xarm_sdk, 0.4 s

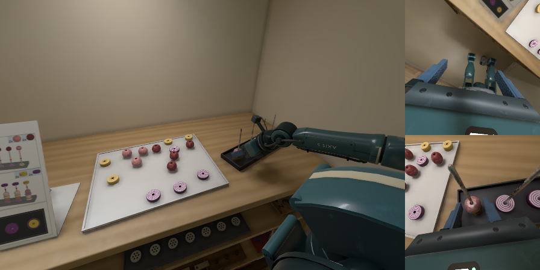R 412 -527 48, 71 0 -71, 0 -100 0, 47. L 376 181 323, 0 0 -100, 0 -100 0, 110. Base. Head -41 31. Camera 98 -59 452, 65 -56 -51, -66 -76 0
right.set_servo_cartesian([411.7, -527.0, 48.0, 179.9, -45.2, 0.1])
right.set_gripper_position(364)
left.set_servo_cartesian([375.9, 180.7, 323.2, -180.0, 0.0, 0.1])
left.set_gripper_position(850)
base.move(0.0, 0.0, 0.0)
head.move(-40.9, 31.0)

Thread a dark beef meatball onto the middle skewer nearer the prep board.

right.set_servo_cartesian([389.3, -480.8, 74.1, 180.4, -45.4, 0.5])
right.set_gripper_position(389)
left.set_servo_cartesian([375.4, 180.7, 323.5, -180.0, 0.0, 0.1])
head.move(-40.9, 30.9)
